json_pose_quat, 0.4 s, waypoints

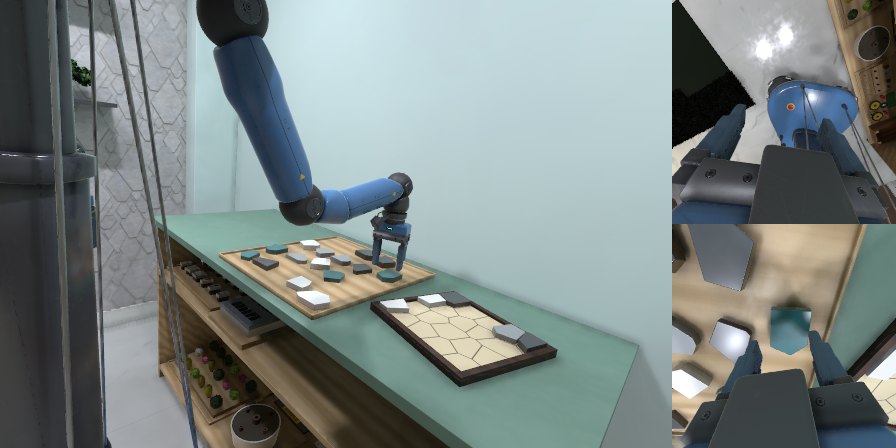R 369 -607 813, 0 0 -100, -54 -84 0, 62. L 321 225 817, 0 0 -100, 0 -100 0, 94. Base. Camera -563 -367 1133, 97 -8 -23, -6 -99 11
{"right": {"position": [0.369, -0.607, 0.813], "rotation": [0.001, 0.959, -0.282, 0.000], "gripper": 0.062}, "left": {"position": [0.321, 0.225, 0.817], "rotation": [0.000, -1.000, 0.000, 0.000], "gripper": 0.094}, "base": [0.000, 0.000, 0.000]}

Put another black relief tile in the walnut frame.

{"right": {"position": [0.413, -0.558, 0.806], "rotation": [0.000, 0.844, -0.536, 0.002]}}
